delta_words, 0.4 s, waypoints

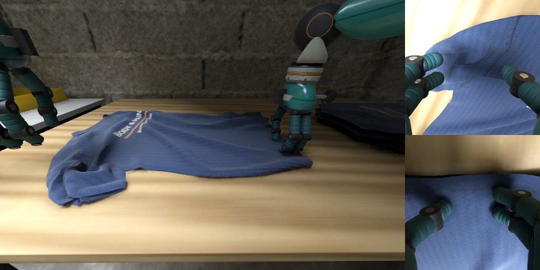R 207 181 304, -1 100 -1, 1 -1 -100, 41, tips 0 -30 146, 12 29 147, -12 29 147. L -272 93 203, 1 100 -1, -40 2 92, 61, tips 0 40 146, 12 -38 146, -12 -39 147. Base. Head 0 28. Camera 199, 0 47 88, 100 0 0

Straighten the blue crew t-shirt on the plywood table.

R down 2 open 1t500499500i500500499m500501500 L right 6 down 2 near 3 cw 7 open 1t500500500i500500500m500500500 B500500500
